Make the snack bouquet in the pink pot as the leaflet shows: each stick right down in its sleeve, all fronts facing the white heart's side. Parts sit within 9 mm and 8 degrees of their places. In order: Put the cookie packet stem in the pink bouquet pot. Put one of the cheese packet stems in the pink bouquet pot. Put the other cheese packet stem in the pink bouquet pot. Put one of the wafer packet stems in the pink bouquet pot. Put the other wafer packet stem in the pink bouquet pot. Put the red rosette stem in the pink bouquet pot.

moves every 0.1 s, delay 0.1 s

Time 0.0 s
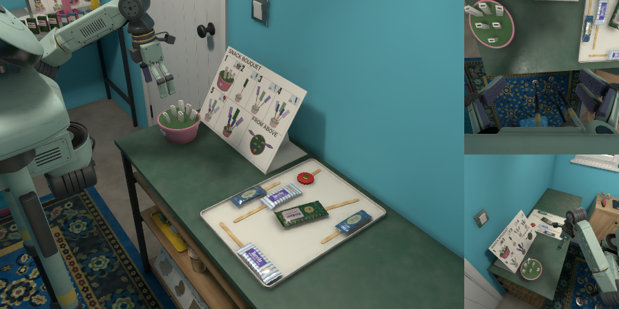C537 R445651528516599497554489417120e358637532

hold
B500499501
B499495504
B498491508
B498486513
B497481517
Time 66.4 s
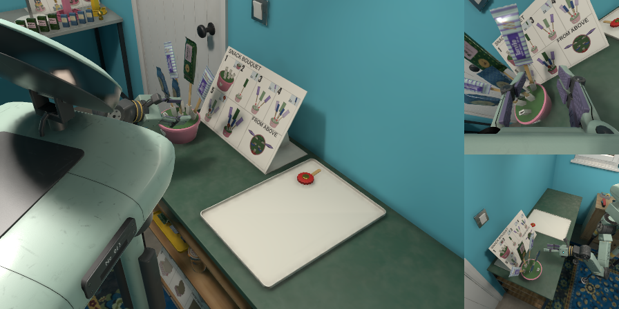C537 R462679538571540558524564427067e375721461

R549510469514518532500
R551510471513520531500
R552510472512522530500
R552509474511523529500
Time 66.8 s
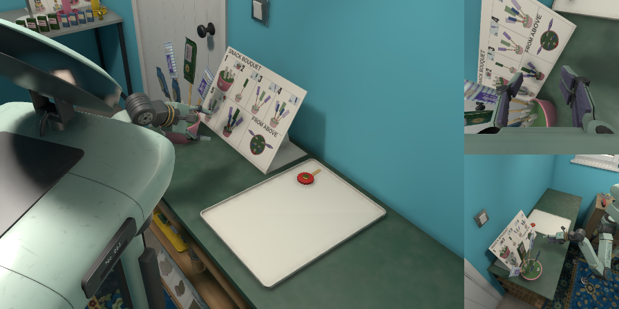C537 R483684525562560550472577443069e378701478

R553510476511525528500e537449544
R553510478510526527500e545452540
R553511479509528526500e552455535
R554510481508529526500e559458531
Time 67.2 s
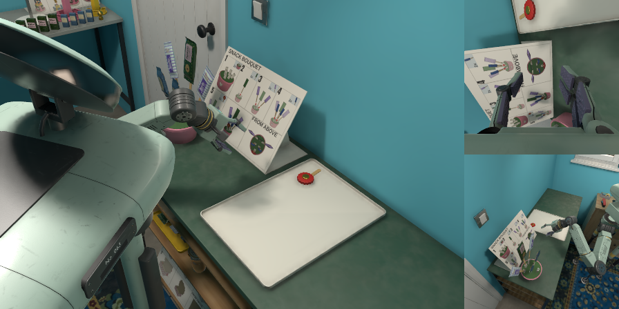C537 R506688514550576540426562475069e397679495

R553511484507530524500
R552512488506532523500
R551513493504533522500
R550515497503534521500e566483505
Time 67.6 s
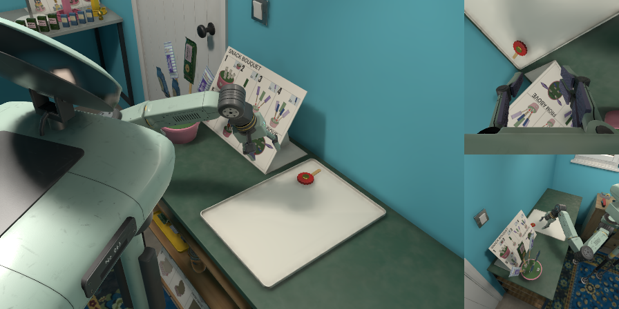C537 R528693508536589529407531521068e424665503

R550517502502535520500e566489500
R545519505501533518500e560496497
R537519507500528514500
R525518506500519508500
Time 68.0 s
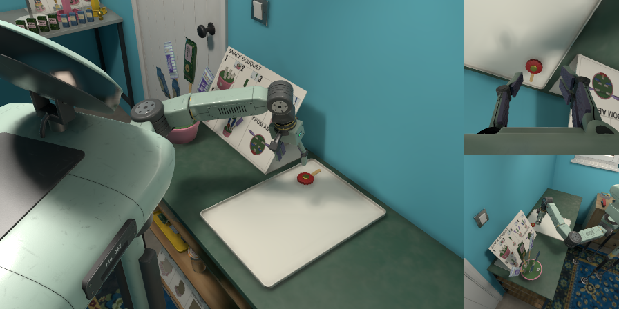C537 R548700508520597517424504564069e450661501

R513516505500510503500
R505511504500503501500
R501506502
R501504501
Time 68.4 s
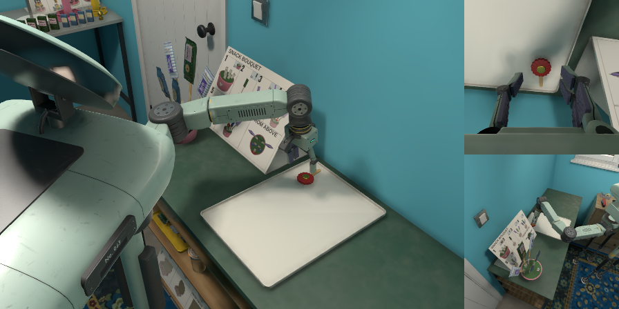C537 R554706510516598514433500574069e455663500

hold
hold
R499500500
hold
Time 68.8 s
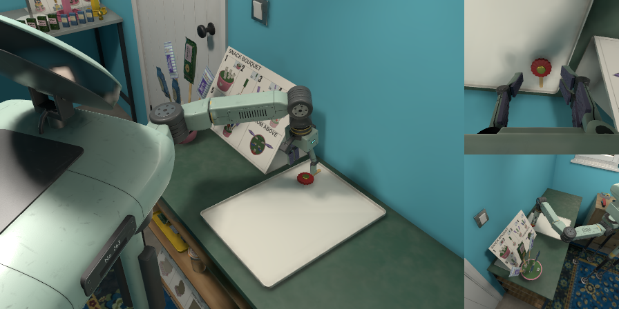C537 R554707510516598514433500574069e455663500

hold
hold
R501503501
R502507502
R505515503501500500500
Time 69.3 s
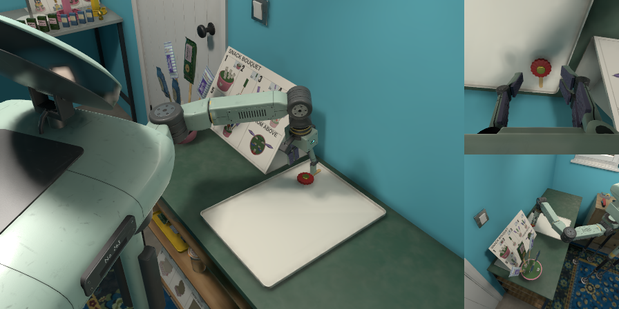C537 R554708510516598514433500574068e455664500

R507520505501501499500
R506521505
R504520503
R502516501
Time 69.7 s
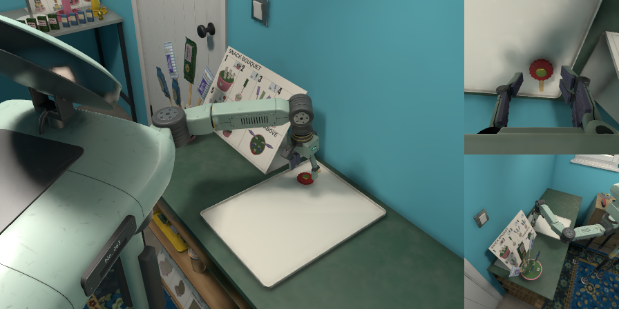C537 R556716512517597515433500575069e456668500

R501512500
R500508500
R500505500
hold
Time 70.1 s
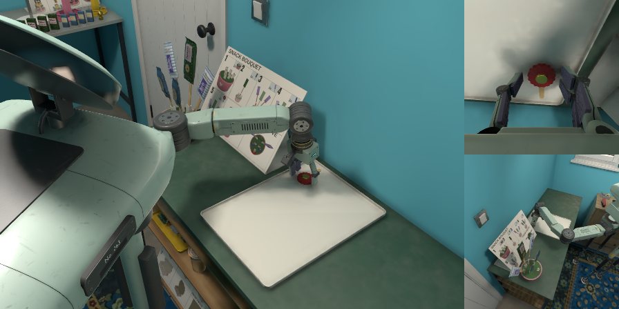C537 R557721512517597515433500575069e456670500

hold
R500500500500500500460
R500500500500500500460
R500500500500500500460
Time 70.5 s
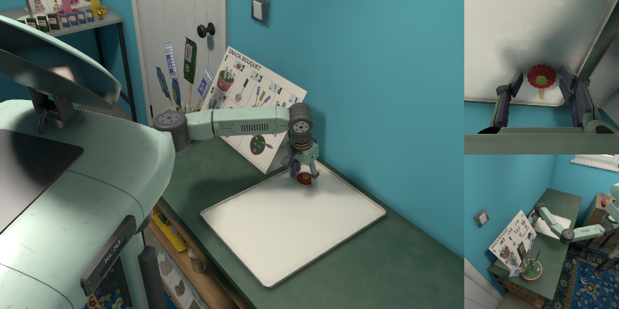C537 R557721512517597515433500575064e456670500

R500499500500500500460
R500499500500500500460
R500500500501500500490
R500500500500500500490
